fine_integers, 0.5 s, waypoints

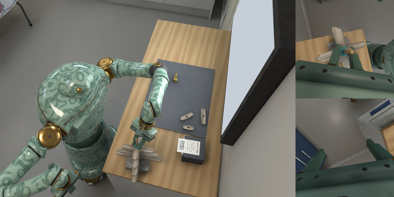R 338 -367 121, 0 0 -100, 9 100 0, 110. L 515 -69 219, -9 -51 -86, -98 18 0, 24. Base. Camera 770 -401 1239, -28 47 -84, 87 49 -1
33796,-36664,12093,-1421,-31379,-3,11000,51527,-6919,21867,17251,-20580,4768,2360,0,0,0

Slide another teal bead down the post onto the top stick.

33803,-36662,12098,-1419,-31379,4,11000,51536,-6894,21812,17246,-20587,4769,3960,-2,2,1
